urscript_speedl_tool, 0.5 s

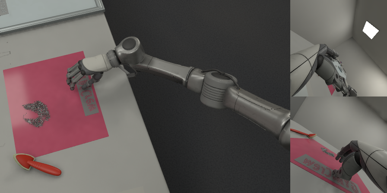R -209 1100 669, -56 79 -24, -75 -61 -25, 33, tips 15 27 134, 25 76 135, 6 76 135, -11 77 131. L -113 909 134, 18 -16 97, 98 10 -17, 104, tips 9 10 133, 25 -112 135, 7 -113 135, -11 -113 131. Camera 1871, 2 87 50, 100 -3 0

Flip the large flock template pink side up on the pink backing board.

speedl(in_tool([0.002, 0.023, -0.035, 0.00, 0.00, 0.00]), a=5) # right
rq_move(170) # right
set_thumb([0.000, 0.000, 0.000]) # right
set_index([0.000, 0.000, 0.000]) # right
set_middle([0.000, 0.000, 0.000]) # right
set_ring([0.000, 0.000, 0.000]) # right
speedl(in_tool([0.000, 0.000, 0.000, 0.00, 0.00, 0.00]), a=5) # left
rq_move(0) # left
set_thumb([0.000, 0.000, 0.000]) # left
set_index([0.000, 0.000, 0.000]) # left
set_middle([0.000, 0.000, 0.000]) # left
set_ring([0.000, 0.000, 0.000]) # left
